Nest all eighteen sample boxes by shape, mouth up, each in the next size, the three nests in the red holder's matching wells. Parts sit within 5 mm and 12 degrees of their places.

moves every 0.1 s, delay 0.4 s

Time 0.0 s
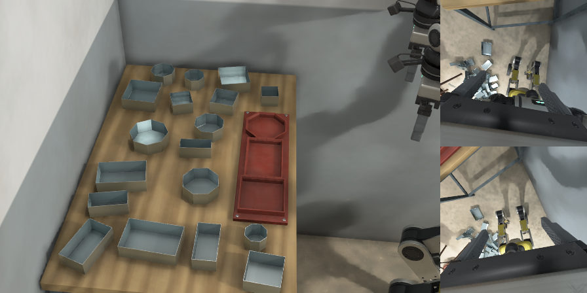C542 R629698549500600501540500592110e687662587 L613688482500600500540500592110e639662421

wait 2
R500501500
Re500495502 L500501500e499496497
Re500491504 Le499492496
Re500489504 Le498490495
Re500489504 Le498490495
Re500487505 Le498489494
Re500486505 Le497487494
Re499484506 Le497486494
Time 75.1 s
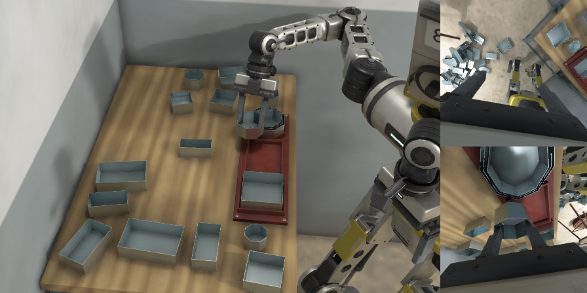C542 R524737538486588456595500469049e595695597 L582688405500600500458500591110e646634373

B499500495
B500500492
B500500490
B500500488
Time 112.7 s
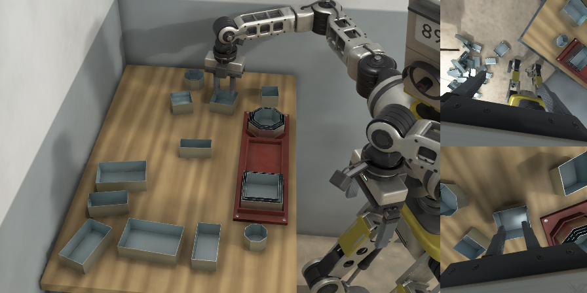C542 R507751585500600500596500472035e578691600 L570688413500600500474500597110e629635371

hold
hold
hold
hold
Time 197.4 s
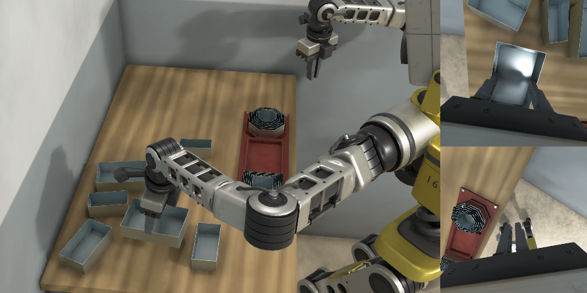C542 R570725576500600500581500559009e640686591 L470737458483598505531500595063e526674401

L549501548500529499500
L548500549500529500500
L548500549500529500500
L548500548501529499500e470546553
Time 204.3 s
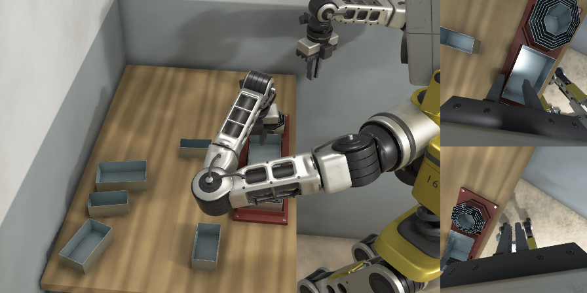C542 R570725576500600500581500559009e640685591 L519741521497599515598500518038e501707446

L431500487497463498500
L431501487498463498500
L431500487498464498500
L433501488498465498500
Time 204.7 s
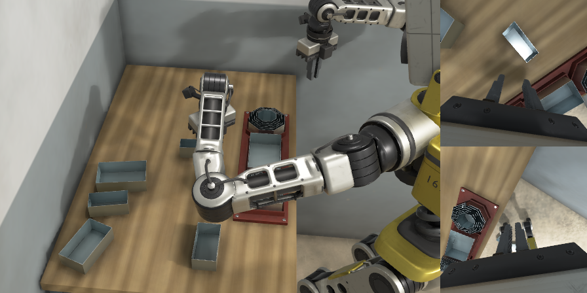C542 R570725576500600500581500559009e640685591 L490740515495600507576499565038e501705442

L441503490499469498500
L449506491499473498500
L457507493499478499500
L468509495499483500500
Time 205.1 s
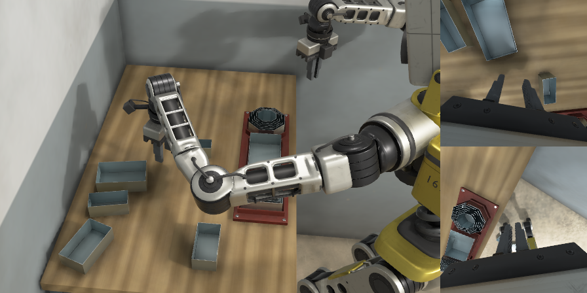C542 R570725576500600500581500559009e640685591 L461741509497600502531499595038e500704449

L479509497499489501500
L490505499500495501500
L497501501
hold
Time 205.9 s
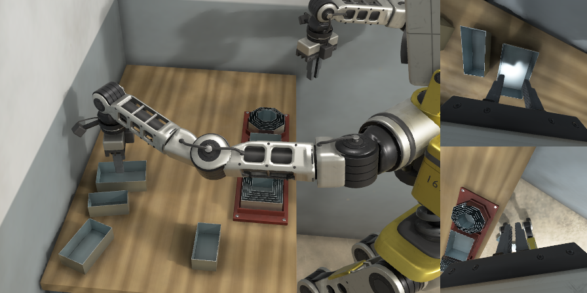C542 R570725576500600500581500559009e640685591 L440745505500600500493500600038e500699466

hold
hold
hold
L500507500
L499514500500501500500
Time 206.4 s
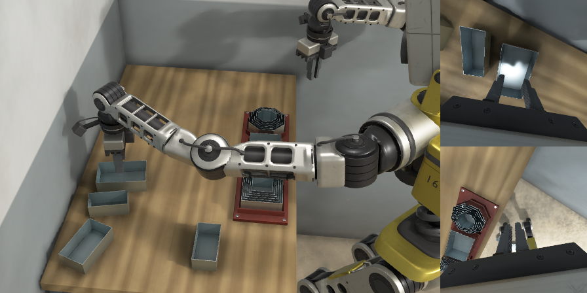C542 R570725576500600500581500559009e640685591 L440745505500600500493500600038e500699466

L499520499
L500520500
L500516500
L500510500500500500526
L500505500
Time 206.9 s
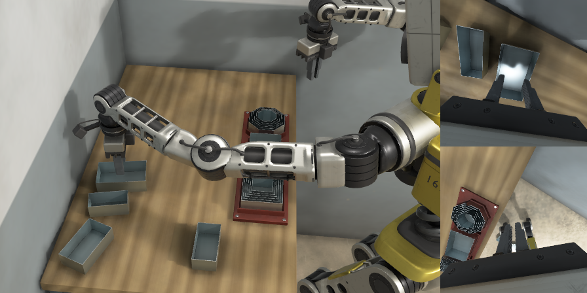C542 R570725576500600500581500559009e640685591 L440749505500600500494500600038e500701466

hold
hold
hold
hold
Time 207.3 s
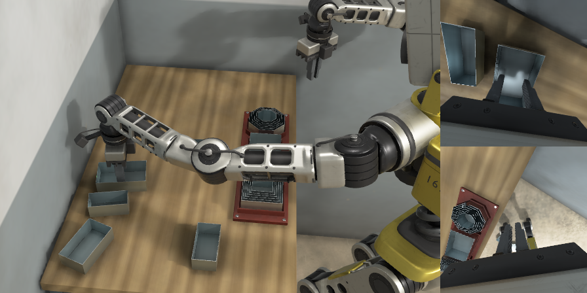C542 R570725576500600500581500559009e640685591 L440755505500600500494500600038e501703466

hold
hold
hold
hold
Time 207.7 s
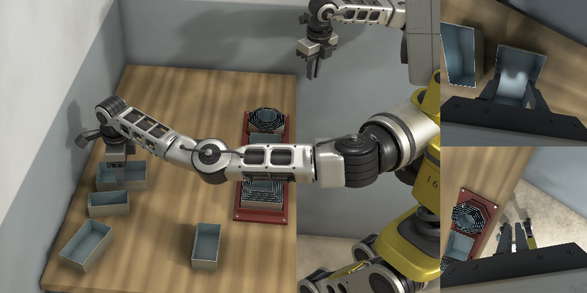C542 R570725576500600500581500559009e640685591 L440755505500600500494500600053e501703466

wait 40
L500499500
L500492500
L500483500
L502473500500499500500
L505467501500498500500
L517466503500492500500
L532469506500486500500
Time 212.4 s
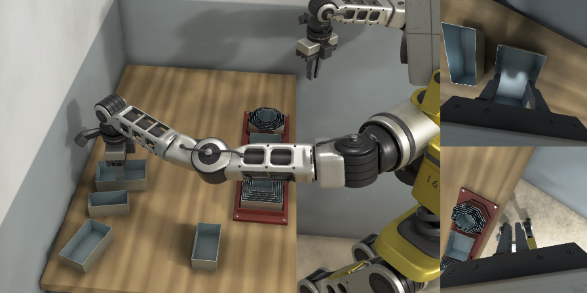C542 R570725576500600500581500559009e640685591 L440752505500600500494500600053e500702466

L546481508500481500500
L554493509500477500500
L560500511500474499500e502505472
L564501512500473498500e501498479
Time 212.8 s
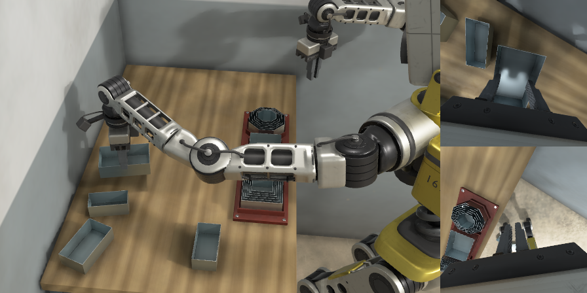C542 R570725576500600500581500559009e640685591 L447738507500600500483500598053e499700460

L566501512500472498500e501499487
L566500512500472499500e501502493
L566500512500472499500e500499499
L566501512500472499500e499498505
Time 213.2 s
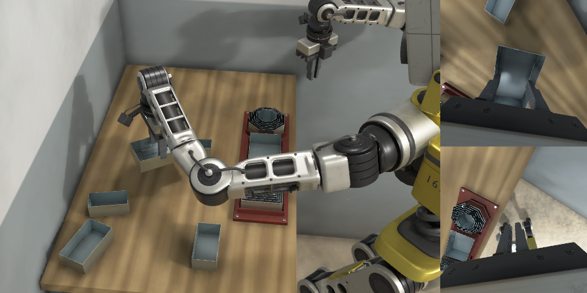C542 R570725576500600500581500559009e640686591 L472736511499600500449500586053e500702448

L566500513501472499500e498495511
L566500513501472499500e498497518
L563500512500473498500e499496526
L560500511500475498500e499495528
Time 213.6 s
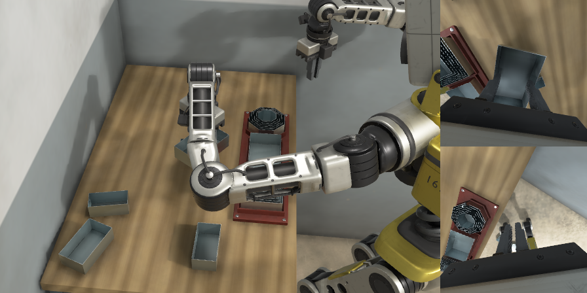C542 R570725576500600500581500559009e640685591 L499736516499600499418499558053e500701447

L547500509500481499500e499491524
L531500506500487499500e500492518
L515500503500493499500
hold
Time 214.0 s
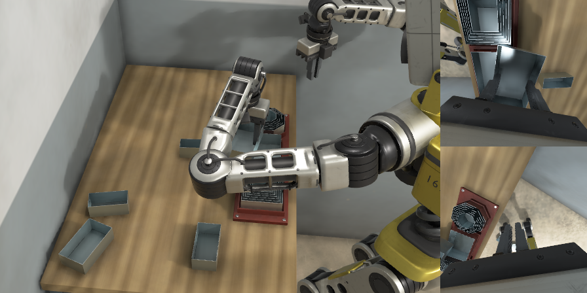C542 R570725576500600500581500559009e640685591 L526736521500600500402500522053e499699457

hold
hold
hold
hold
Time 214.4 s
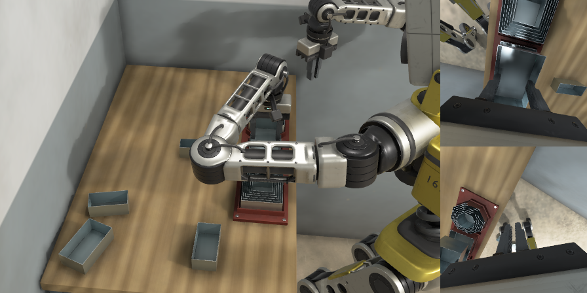C542 R570725576500600500581500559009e640685591 L534736523500600500400500510053e499697462

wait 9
L501504500
L502509500501500501500
L501515500
L500518500
L500521500
L500521500
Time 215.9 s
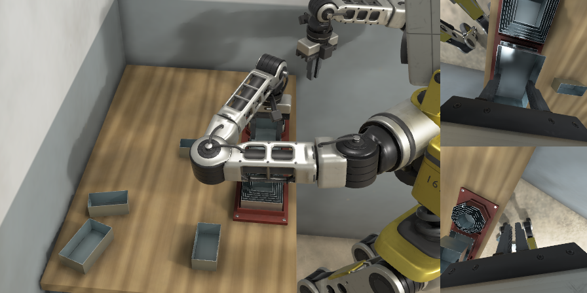C542 R570725576500600500581500559009e640685591 L535738523500600500401500510053e499698462

L500518500
L500514500
L500509500
L500505500500500500490
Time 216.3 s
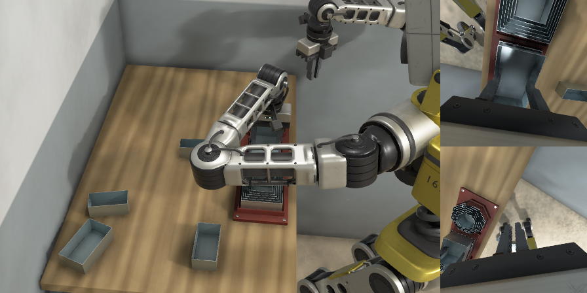C542 R570725576500600500581500559009e640685591 L535746523499600500400499510053e500702460

L500502500500500500490
L500500500500500500490
L500500500500500500495
hold
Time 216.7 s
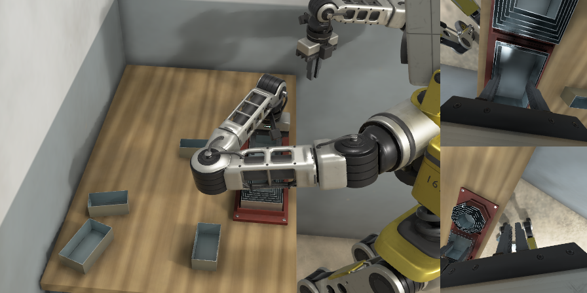C542 R570725576500600500581500559009e640685591 L535751523499600500400499510053e500704460

hold
L500498500
L500487500
L499476500500501500490
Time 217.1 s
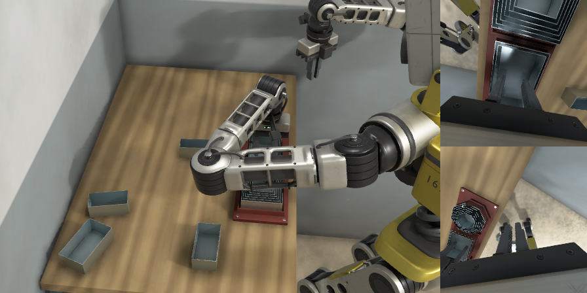C542 R570725576500600500581500559009e640685591 L535752523499600500400499510038e500704460

L493474495
L485479489499501500500
L471488480498502500500
L458496472497504500500
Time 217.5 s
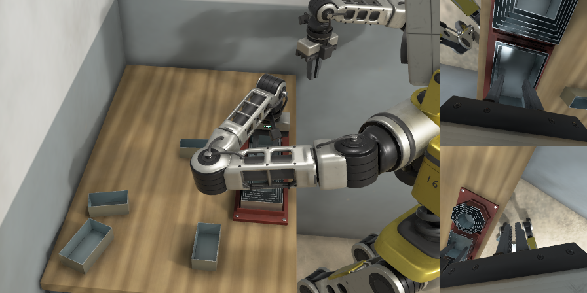C542 R570725576500600500581500559009e640685591 L535748523499600500401499510038e500702460

L450500466498505500500
L448500464498505500500
L447500464497505501500
L447500464497505501500
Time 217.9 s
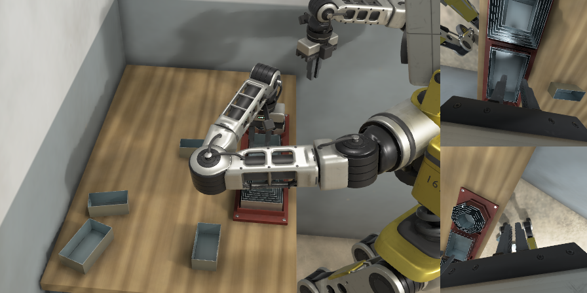C542 R570725576500600500581500559009e640686591 L525740516499600499401499513028e499698449

L446500464497505501500
L446500463497505501500
L447500463497505501500
L447500464498505502500
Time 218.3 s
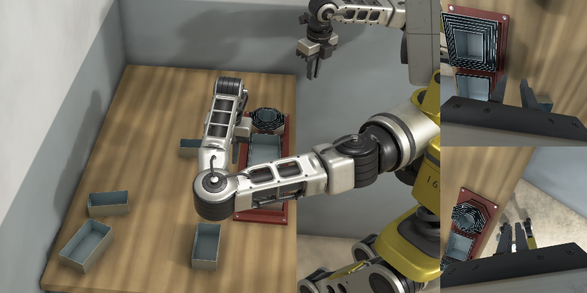C542 R570725576500600500581500559009e640686591 L503741501499600495402500520028e503695430

L446499465498505502500
L446499464497505501500
L446500464497506501500
L447501464497506502500
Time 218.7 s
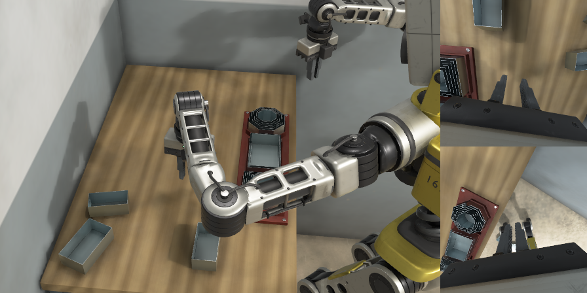C542 R570725576500600500581500559009e640686591 L480740485498600492404500527028e507693422

L447501465498505502500
L447501466498505502500e491501518
L449503468498505502500e490500523
L453506471497505502500
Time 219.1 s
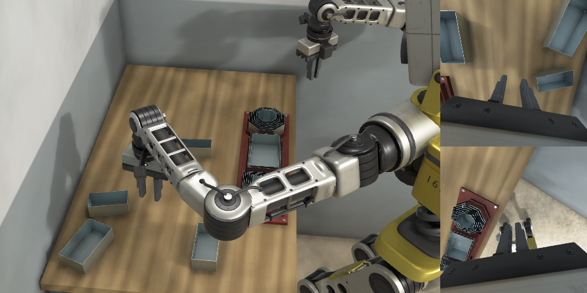C542 R570725576500600500581500559009e640686591 L457740469496599489406500535028e507693422

L465508478
L477508487498503502500
L488505494
hold
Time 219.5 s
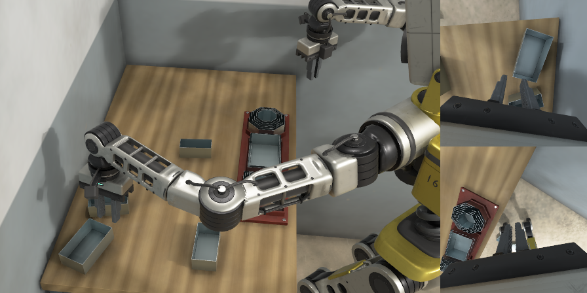C542 R570725576500600500581500559009e640686591 L435741454494599487409500541028e503694432

hold
L499500501
hold
hold
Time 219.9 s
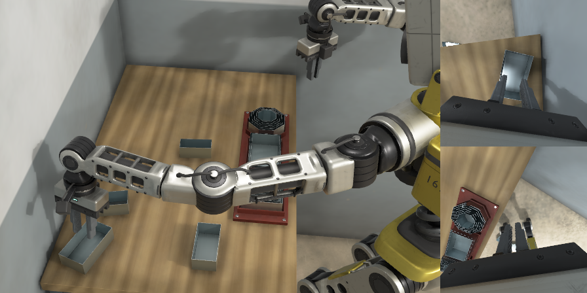C542 R570725576500600500581500559009e640685591 L427744448492599485410500544028e501694439

L500507500
L500515500500500499500
L500520500
L500521501
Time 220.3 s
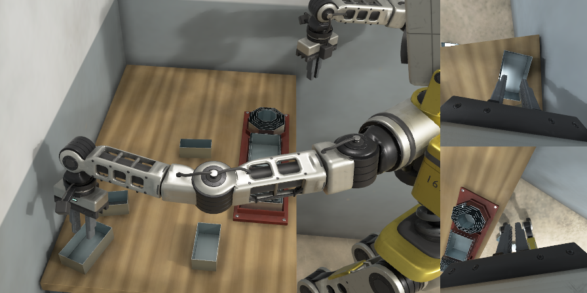C542 R570725576500600500581500559009e640685591 L427744449492598484410499544028e501694439

L500516500
L500510500500499500526
L500505500
L500502500
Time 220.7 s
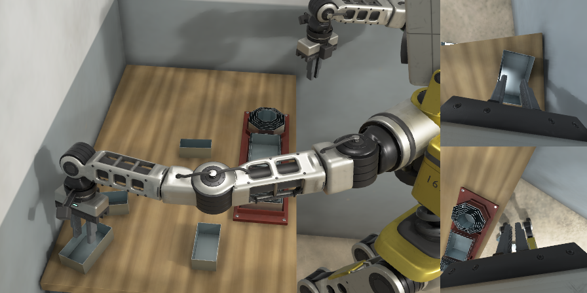C542 R570725576500600500581500559009e640685591 L427751449493599484410500544028e501697440

hold
hold
hold
hold
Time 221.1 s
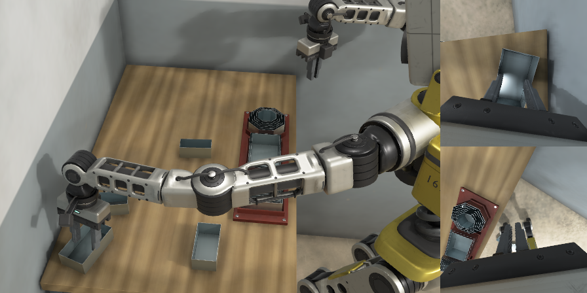C542 R570725576500600500581500559009e640685591 L427754449493598484410500543043e501698440

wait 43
L500501500
L500494500
L501485500
L503473501
L507466504
L518465513500498500500
L531469522500497500500
L545481531500496500500
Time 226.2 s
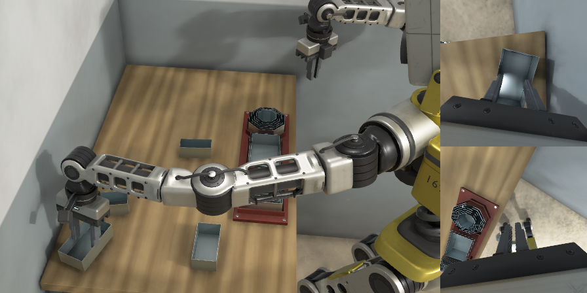C542 R570725576500600500581500559009e640685591 L427748449493598484410500543043e501696439

L553494536500495500500
L557500538500495499500
L557501539501494499500
L557501539501494499500
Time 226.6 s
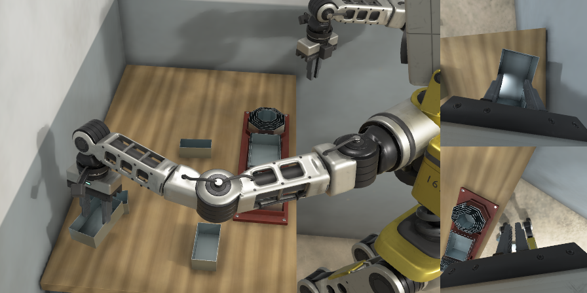C542 R570725576500600500581500559009e640685591 L439736458493598484408500540043e504693429

L557501539500495499500
L557500539500495499500
L557500539501494499500
L557501539501494499500e491502522
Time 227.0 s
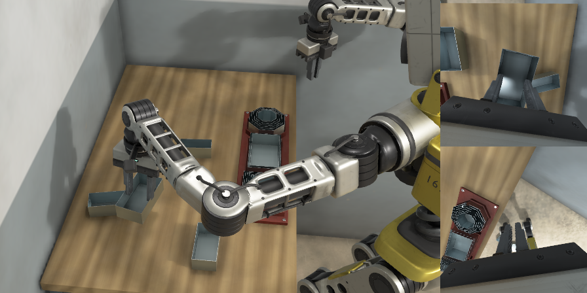C542 R570725576500600500581500559009e640685591 L463736474494598484405499532043e506693423

L557501540500495499500e490503528
L557500540500495499500e489503536
L557500540500495498500e490503541
L557500539500495499500e492496547
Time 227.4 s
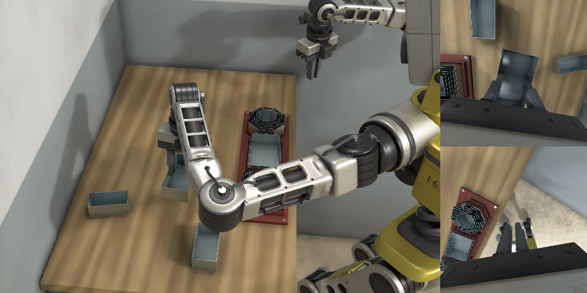C542 R570725576500600500581500559009e640685591 L487736490495598483403499525043e504694430

L557500539500495499500e494487549
Re499500500 L555500537501495499500e499481549
L550500534501495499500e503481549
L537500525500496499500e504487537
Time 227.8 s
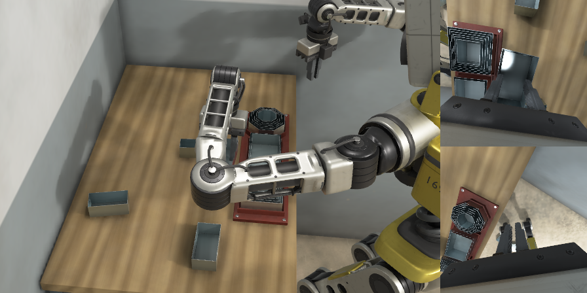C542 R570725576500600500581500559009e639686591 L511736507496598483402500518043e499694447

L523500516500497499500e504496525
L511500508
hold
hold
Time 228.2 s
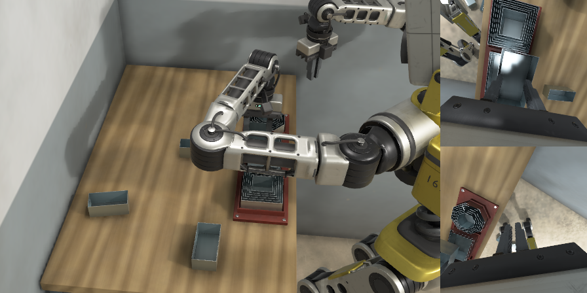C542 R570725576500600500581500559009e639686591 L531735521498598482401500511043e500687466

hold
hold
hold
hold
hold
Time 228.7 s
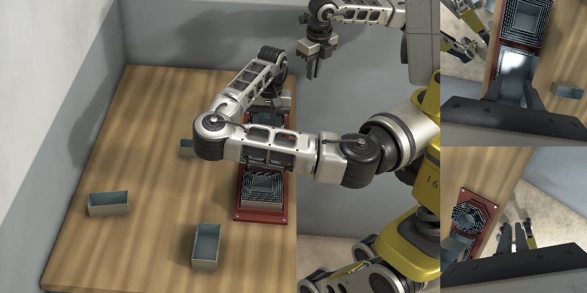C542 R570725576500600500581500559009e639686591 L534736523499598483400500510043e500687469

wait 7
L501504500
L501509499500500501500
L501515499
L500518499
L500520500
L500520500
L500517500
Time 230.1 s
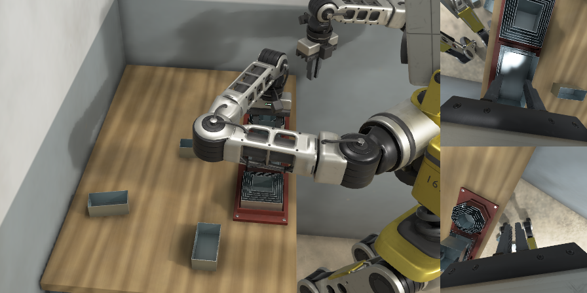C542 R570725576500600500581500559009e640686591 L535739522498598483400500510043e500689469

L500513500
L500509500
L500505500500500500490
L500502500500500500490
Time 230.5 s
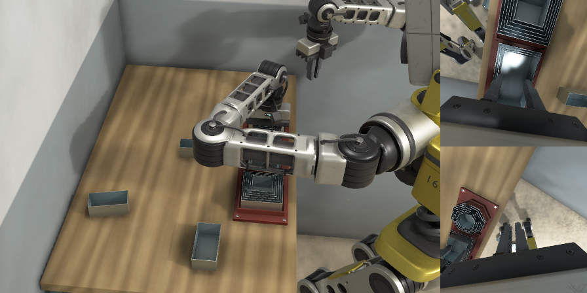C542 R570725576500600500581500559009e640686591 L535748522498598483400500510043e500693469

L500501500500500500490
hold
L500498500
L500487500
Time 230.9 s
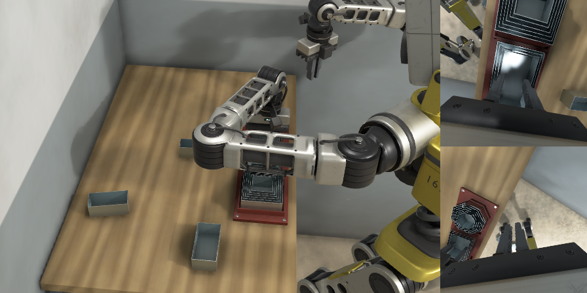C542 R570725576500600500581500559009e640686591 L535750522498598483400500510033e500694469

L500476499500500500489
L497476493501500500500
L492483485
L484492471502500500500
